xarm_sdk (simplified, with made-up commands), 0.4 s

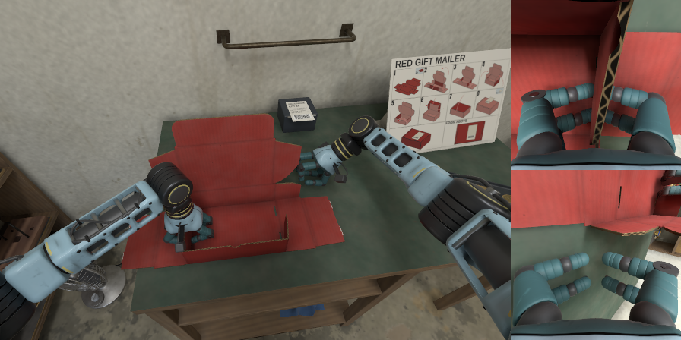R 581 -202 26, 0 71 -70, 0 70 71, 14, tips 18 -15 109, 19 15 109, -19 15 109, -19 -15 109. L 453 109 -8, 0 -1 -100, 1 100 -1, 0, tips 19 5 106, 19 -7 106, -19 -5 106, -19 8 106. Base. Camera 129 -11 593, 66 -9 -74, -14 -99 0
right.set_servo_cartesian([580.9, -201.7, 26.5, 134.6, -0.1, 180.0])
right.set_gripper_position(106)
right.move_thumb(18.3, -15.3, 108.9)
right.move_index(18.6, 14.8, 109.1)
right.move_middle(-18.6, 15.2, 108.9)
right.move_ring(-18.6, -14.6, 108.8)
left.set_servo_cartesian([453.3, 109.4, -7.6, -179.6, 0.2, 179.5])
left.set_gripper_position(0)
left.move_thumb(18.5, 5.2, 106.4)
left.move_index(18.6, -7.1, 106.4)
left.move_middle(-18.6, -4.6, 106.4)
left.move_ring(-18.6, 8.2, 106.4)
base.move(0.0, 0.0, 0.0)

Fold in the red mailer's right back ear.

right.set_servo_cartesian([529.5, -172.3, 23.1, 134.9, 0.1, 179.7])
right.set_gripper_position(107)
right.move_thumb(18.3, -15.5, 109.0)
right.move_index(18.6, 15.2, 108.5)
right.move_middle(-18.6, 15.2, 108.8)
right.move_ring(-18.6, -15.1, 108.7)
left.set_servo_cartesian([453.6, 109.4, -15.6, -179.8, 0.1, 179.4])
left.set_gripper_position(1)
left.move_thumb(18.5, -4.2, 100.9)
left.move_index(18.6, 7.1, 96.5)
left.move_middle(-18.6, 7.7, 96.1)
left.move_ring(-18.6, -5.2, 97.0)
base.move(-0.1, 0.0, 0.0)
